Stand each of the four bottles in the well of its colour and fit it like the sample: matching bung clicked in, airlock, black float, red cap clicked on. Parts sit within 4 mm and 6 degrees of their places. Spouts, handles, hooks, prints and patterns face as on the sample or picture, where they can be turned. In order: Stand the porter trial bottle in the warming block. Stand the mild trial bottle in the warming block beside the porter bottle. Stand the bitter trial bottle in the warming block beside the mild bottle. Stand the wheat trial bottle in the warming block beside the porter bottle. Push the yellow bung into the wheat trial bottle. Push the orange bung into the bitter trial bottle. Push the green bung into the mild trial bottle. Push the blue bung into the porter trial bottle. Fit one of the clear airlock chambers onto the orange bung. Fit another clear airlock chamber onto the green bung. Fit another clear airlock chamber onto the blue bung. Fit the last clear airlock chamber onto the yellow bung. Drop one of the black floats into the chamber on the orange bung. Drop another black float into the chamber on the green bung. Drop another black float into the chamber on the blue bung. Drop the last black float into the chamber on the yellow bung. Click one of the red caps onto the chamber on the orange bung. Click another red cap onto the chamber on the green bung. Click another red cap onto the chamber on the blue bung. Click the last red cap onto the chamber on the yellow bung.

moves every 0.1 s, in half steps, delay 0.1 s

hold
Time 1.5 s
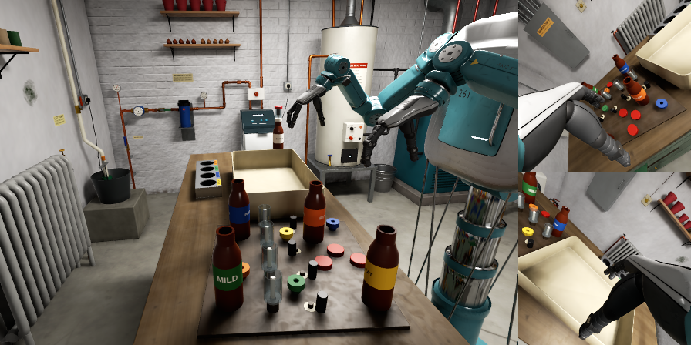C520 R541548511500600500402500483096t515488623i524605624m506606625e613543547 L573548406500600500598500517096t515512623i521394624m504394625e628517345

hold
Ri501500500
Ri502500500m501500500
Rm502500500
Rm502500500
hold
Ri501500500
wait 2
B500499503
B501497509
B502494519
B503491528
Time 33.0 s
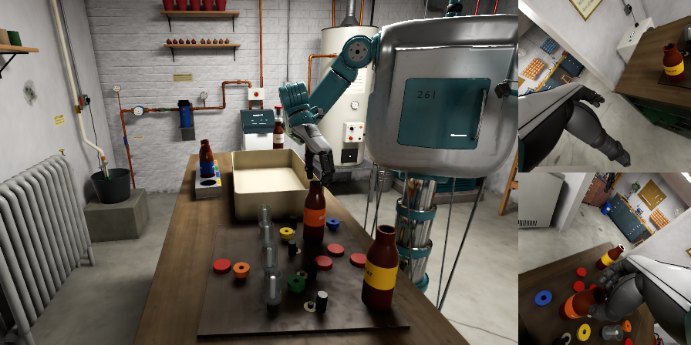C520 R536568423500600500539500408042t515519624i524576625m507576625e535552506 L628548370500600500536500593096t515512623i521394624m504394625e708517386

R500518500t500499500m500499500
hold
hold
Rt500502500i500497500m500498500
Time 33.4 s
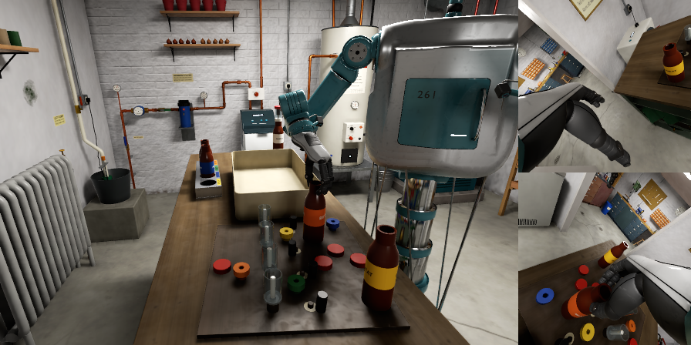C520 R536572423500600500539500408038t515520624i524573625m506573625e536552508 L628548370500600500536500593096t515512623i521394624m504394625e708517386

Rt500504500i500495500m500495500
Ri500495500
Rt500504500i500495500m500495500
Rt500504500i500495500m500501500
Rt500499500i500494500
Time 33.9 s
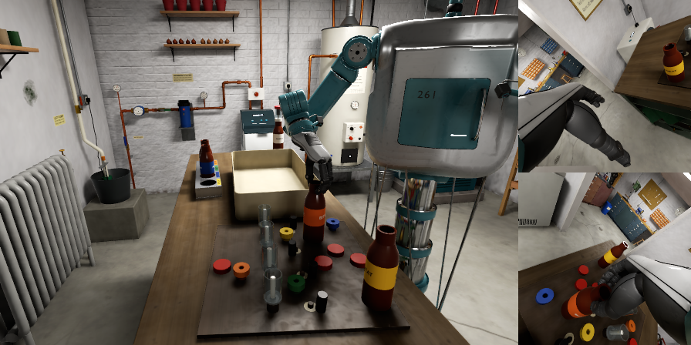C520 R536572423500600500539500408030t516524624i524568626m506569625e536552508 L628548370500600500536500593096t515512623i521394624m504394625e708517386

Rt500504499i500498499m500497499
Rt501509498i499496499m500494499
R500498500t501508499i499498499m500496499
R500484500m500497499
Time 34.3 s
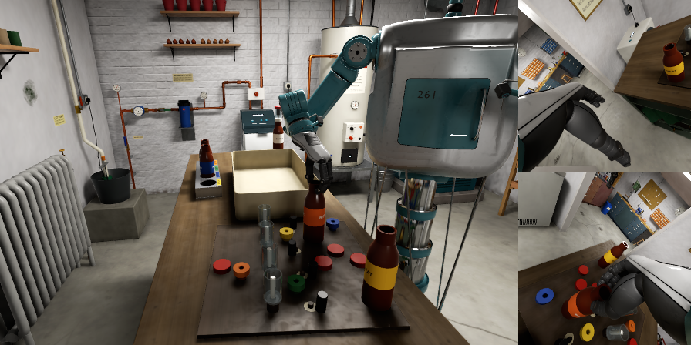C520 R536572423500600500539500408028t515525624i524566626m507568625e536552508 L628548370500600500536500593096t515512623i521394624m504394625e708517386

R500466500t500508499i500496499m500496499
R497436501500508500500t500510497i500495498m500495498
R493412505500516500500t500511497i499494498m500494498e477486474
R481398515500524500500t501513497i499494498e467478478
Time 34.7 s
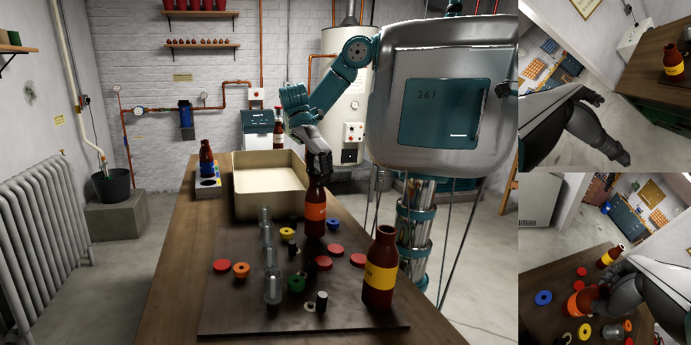C520 R536565423500600500537500407027t516525624i524566625m507568625e533551506 L628548370500600500536500593096t515512623i521394624m504394625e708517386

R468398526500528500500t501514496i499493498m499493497e448456499
R446420541500530500500e450452530
R427446556500530500500t501515496i499492498m500492497e462452559
R415466565501532498500m500492498e483468566
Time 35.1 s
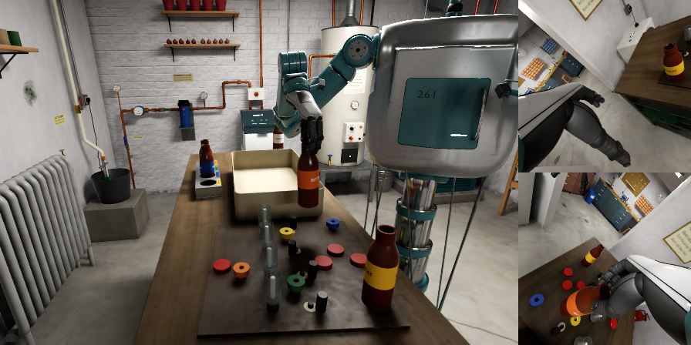C520 R529546428500600500519500402026t516526624i524566625m506568625e525543506 L628548370500600500536500593096t515512623i521394624m504394625e708517386

R409476567500534500500
R408482569500536500500
R408484569502536501500e503484549
R408484571502536501500e502480547
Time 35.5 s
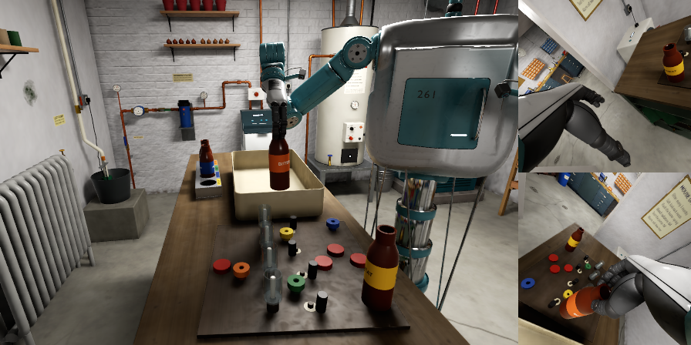C520 R510540442500600499494499400026t516526624i524566625m506567625e524539518 L628548370500600500536500593096t515512623i521394624m504394625e708517386

R408484571502538501500e503486533
R410484574502538501500
R415484577502540501500
R419484579502540501500e502480535
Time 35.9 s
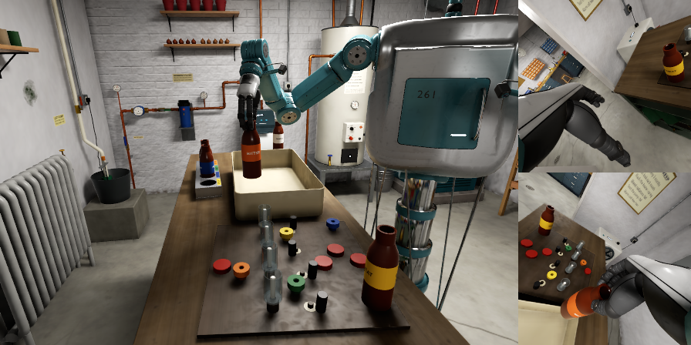C520 R491537457501600500468500405026t516526624i524566625m506567625e524536525 L628548371500600500536500593096t515512623i521394624m504394625e708517386

R422484583502540501500e501476537
R427482586502540501500e502482526
R432482588500540500500
R437482589502538501500
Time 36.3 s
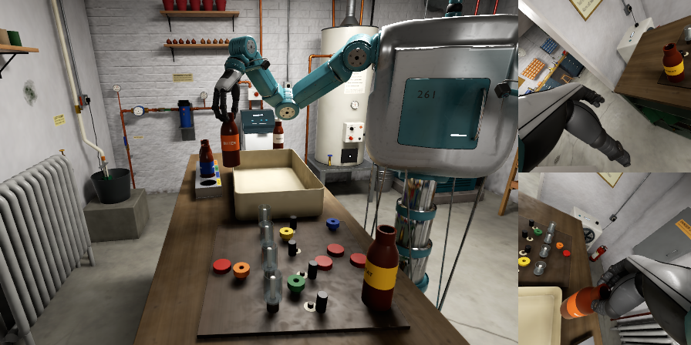C520 R474534474501600500442500418026t516526624i524566625m506567625e525533531 L628548371500600500536500593096t515512623i521394624m504394625e708517386

R441482593502538501500
R443482597502540501500
R449484600502540501500
R455484601502540501500
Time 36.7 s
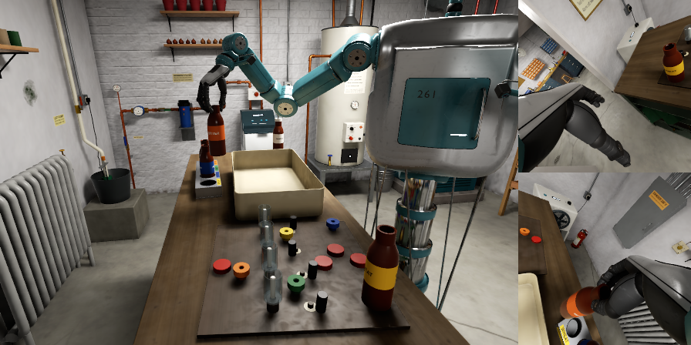C520 R461530493501600499422500438026t516526624i524566625m506567625e525530533 L628548370500600500536500593096t515512623i521394624m504394625e708517387

R459484603502540501500
R461482606502540501500
R465484608502540501500
R468484610502540501500
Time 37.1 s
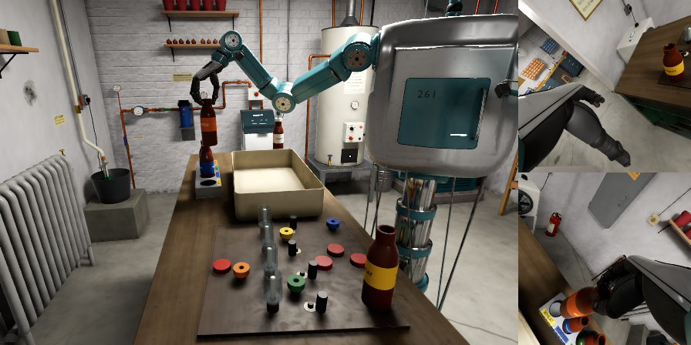C520 R452527515500600499407500463026t516526624i524566625m506567625e524527536 L628548370500600500536500593096t515512623i521394624m504394625e708517387

R472484612502538501500
R472482612503538499500
R472484612503536499500
R470486611502536501500e490458515
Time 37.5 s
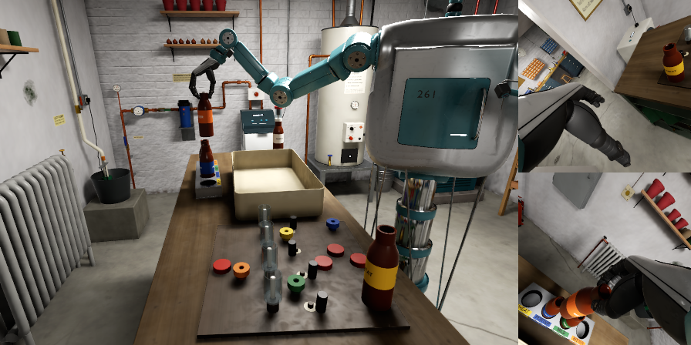C520 R445523538500600499401500490026t516526624i524566625m506567625e522521538 L628548371500600500536500593096t515512623i521394624m504394625e708517387

R472496607502536501500
R476532591504534500500
R483572570504532500500
R489602546503532499500
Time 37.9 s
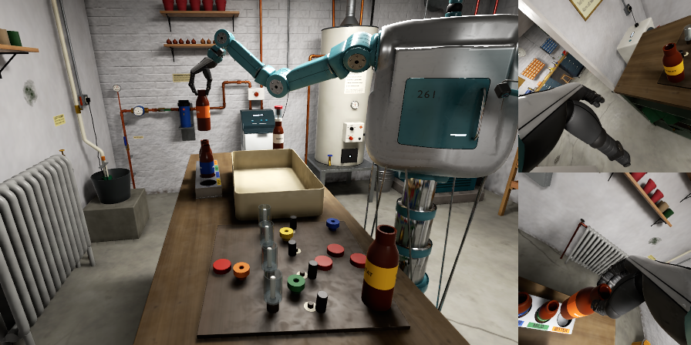C520 R439524559500600499401500515026t515526624i524566625m506567625e520514541 L628548371500600500536500593096t515512623i521394624m504394625e708517386

R493612526502530501500
R498612512502528501500
R499602506502524501500
R499580502500514500500
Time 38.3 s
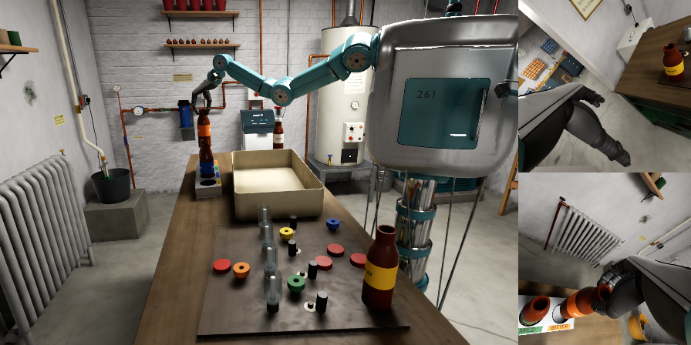C520 R437546567500600500407501536026t516526624i524566625m506567625e524523540 L628548371500600500536500593096t515512623i521394624m504394625e708517386

R500556500
R503530499
R503510499t502515496i498492498m500491496
hold
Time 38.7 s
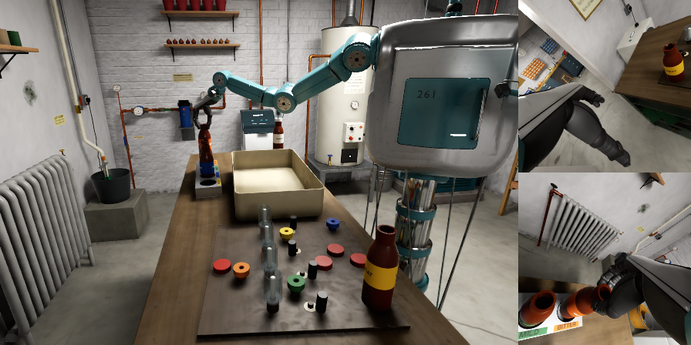C520 R437560567501600500409501542026t516526624i524566625m506567625e526528538 L628548371500600500536500593096t515512623i521394624m504394625e708517386

hold
hold
R500506500
R501514503
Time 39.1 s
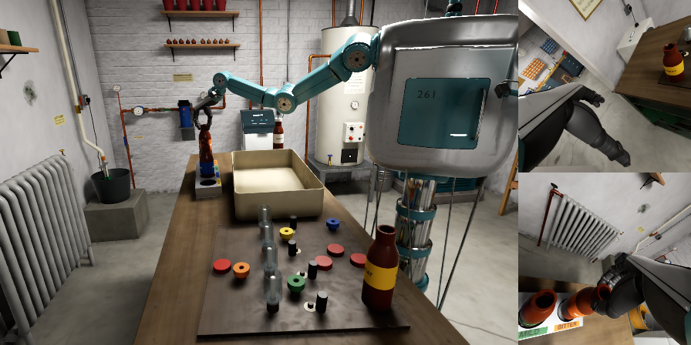C520 R437560567500600500409501542026t517526624i524566625m506567625e526529538 L628548371500600500536500593096t515512623i521394624m504394625e708517386

R501518503
R500516500
R501522498
R503532499
